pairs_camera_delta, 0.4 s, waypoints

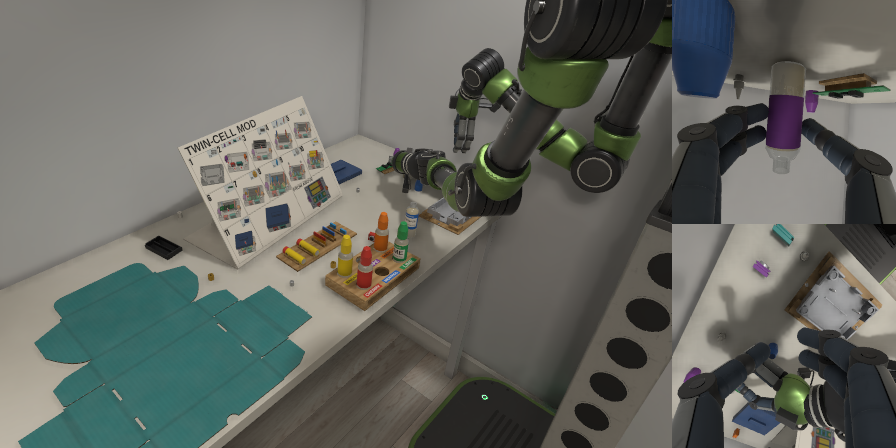R 339 -220 1325, -5 84 55, -1 55 -84, 25, tips 0 -22 145, 12 21 147, -12 21 147. L 225 -189 1465, 20 -15 97, -97 -17 17, 30, tips 0 24 145, 12 -22 147, -12 -23 147. Base. Camera 1545, 3 -82 -57

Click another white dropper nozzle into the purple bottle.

R: position x=-20 y=-29 z=+41 grip=+1 thumb thumb_x=+0 thumb_y=+0 thumb_z=+0 index index_x=+0 index_y=-1 index_z=-1 middle middle_x=+0 middle_y=-1 middle_z=+0 | L: position x=-4 y=-9 z=-11 rotation rx=-0.1 ry=-0.2 rz=-1.0 grip=-17 thumb thumb_x=+0 thumb_y=-5 thumb_z=-2 index index_x=+0 index_y=+6 index_z=-2 middle middle_x=+0 middle_y=+4 middle_z=-1 | base forward=+0 left=-1 turn_left=+0.0
